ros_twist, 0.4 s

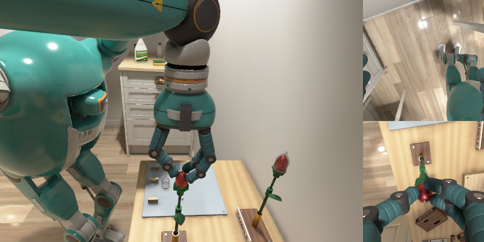R 519 -231 240, 5 -5 -100, 96 27 3, 8, tips 0 -14 145, 12 9 145, -12 15 147. L 363 354 407, 0 0 -100, 0 -100 0, 126, tips 0 75 145, 12 -74 147, -12 -74 147. Base. Camera 570 -473 477, -20 85 -49, 96 27 7

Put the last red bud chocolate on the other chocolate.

right_twist: {linear: {x: 0.000, y: 0.000, z: 0.000}, angular: {x: 0.00, y: 0.00, z: 0.00}}
right_gripper: {position: 0.013}
right_thumb: {thumb_x: 0.000, thumb_y: -0.014, thumb_z: 0.004}
right_index: {index_x: 0.000, index_y: 0.008, index_z: 0.000}
right_middle: {middle_x: 0.000, middle_y: 0.022, middle_z: 0.005}
left_twist: {linear: {x: 0.000, y: 0.000, z: 0.000}, angular: {x: 0.00, y: 0.00, z: 0.00}}
left_gripper: {position: 0.126}
left_thumb: {thumb_x: 0.000, thumb_y: 0.000, thumb_z: 0.000}
left_index: {index_x: 0.000, index_y: 0.000, index_z: 0.000}
left_middle: {middle_x: 0.000, middle_y: 0.000, middle_z: 0.000}
cmd_vel: {linear: {x: 0.000, y: 0.000}, angular: {z: 0.000}}
